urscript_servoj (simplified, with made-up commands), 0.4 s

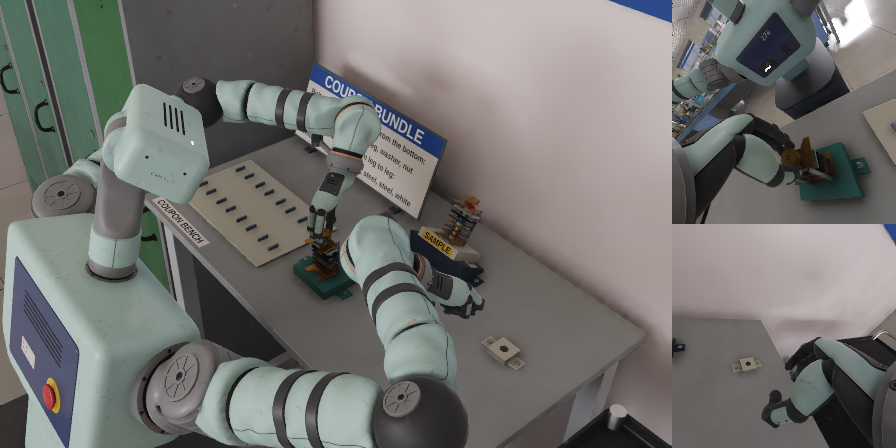R joints 146 96 -108 138 -137 100 -85, 489 -266 156, 29 24 -93, 65 -76 0, 21, tips 14 16 91, 14 63 92, 5 37 62. L joints 117 45 -84 78 -75 114 47, 498 45 101, 0 0 -100, 89 45 0, 22, tips 13 -22 105, 20 -56 106, 5 -57 105. Torso joints 120. Base. Camera -127 -812 937, 48 63 -61, 80 -61 0
right: servoj([2.5519, 1.6804, -1.8905, 2.4075, -2.3833, 1.7538, -1.4748])
right: rq_move(188)
right: set_thumb([0.014, 0.016, 0.091])
right: set_index([0.014, 0.063, 0.092])
right: set_middle([0.005, 0.037, 0.062])
left: servoj([2.0371, 0.7824, -1.4580, 1.3542, -1.3099, 1.9854, 0.8177])
left: rq_move(187)
left: set_thumb([0.013, -0.022, 0.105])
left: set_index([0.020, -0.056, 0.106])
left: set_middle([0.005, -0.057, 0.105])
set_torso([0.120])
set_base([0.000, 0.000, 0.0000])

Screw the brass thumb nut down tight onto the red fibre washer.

right: rq_move(187)
right: set_index([0.014, 0.062, 0.091])
left: servoj([2.0366, 0.7820, -1.4584, 1.3544, -1.3105, 1.9853, 0.8164])
left: rq_move(244)
left: set_thumb([0.014, -0.034, 0.102])
left: set_index([0.019, -0.047, 0.104])
left: set_middle([0.005, -0.051, 0.104])
set_base([0.000, 0.000, -0.0002])
